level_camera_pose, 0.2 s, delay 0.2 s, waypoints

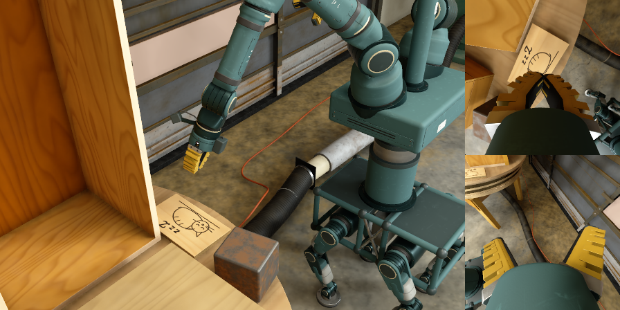R 225 637 1761, -81 50 -30, -45 -21 87, 87. L -131 766 1048, -38 92 -11, 38 27 88, 0. Camera 923, -2 58 82, 100 4 0
R556659690419550470455479587087 L467691512462592489538527588000

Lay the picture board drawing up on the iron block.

L461705502469588463541547578000
